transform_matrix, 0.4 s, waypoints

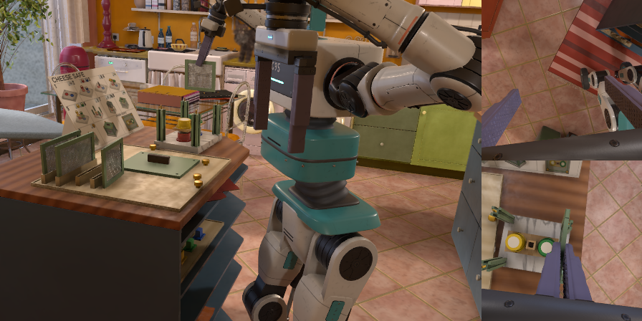R 159 -665 1162, 27 -20 -94, -62 -78 -1, 5. L 310 370 1170, 0 0 -100, 0 -100 0, 128. Base. Camera 618 1008 1356, -34 -88 -32, -94 34 5
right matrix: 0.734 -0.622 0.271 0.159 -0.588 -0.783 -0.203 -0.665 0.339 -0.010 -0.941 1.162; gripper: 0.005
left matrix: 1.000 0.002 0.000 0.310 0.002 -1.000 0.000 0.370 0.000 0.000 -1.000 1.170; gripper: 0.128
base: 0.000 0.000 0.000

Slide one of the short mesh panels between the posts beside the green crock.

right matrix: 0.718 -0.645 0.263 0.151 -0.606 -0.764 -0.220 -0.672 0.343 -0.001 -0.939 1.127; gripper: 0.000
left matrix: 1.000 0.001 0.001 0.310 0.001 -1.000 0.000 0.370 0.001 0.000 -1.000 1.170
